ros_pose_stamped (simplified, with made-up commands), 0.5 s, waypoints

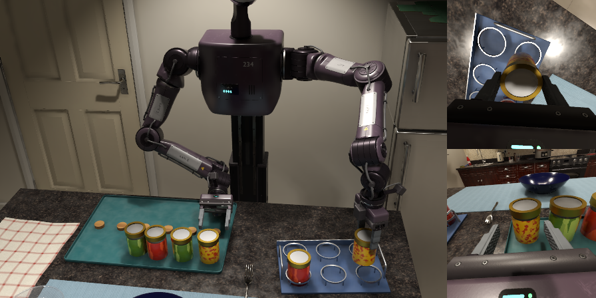R 468 -49 85, 98 6 -21, 6 -100 0, 76. L 570 424 163, -1 0 -100, 93 37 -1, 69. Base. Camera 1720 225 1101, -85 -16 -49, -16 99 -4
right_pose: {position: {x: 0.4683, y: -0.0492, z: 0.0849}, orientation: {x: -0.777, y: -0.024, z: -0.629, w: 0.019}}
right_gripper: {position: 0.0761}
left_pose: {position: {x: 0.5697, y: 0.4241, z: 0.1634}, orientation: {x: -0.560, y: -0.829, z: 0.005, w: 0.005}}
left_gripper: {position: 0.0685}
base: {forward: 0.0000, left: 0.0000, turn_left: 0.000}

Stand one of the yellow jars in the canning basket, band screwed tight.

right_pose: {position: {x: 0.4724, y: -0.0529, z: 0.0832}, orientation: {x: -0.778, y: -0.001, z: -0.629, w: -0.001}}
left_pose: {position: {x: 0.5771, y: 0.4430, z: 0.1653}, orientation: {x: -0.557, y: -0.830, z: 0.002, w: 0.001}}
left_gripper: {position: 0.0559}
base: {forward: 0.0001, left: 0.0000, turn_left: 0.000}
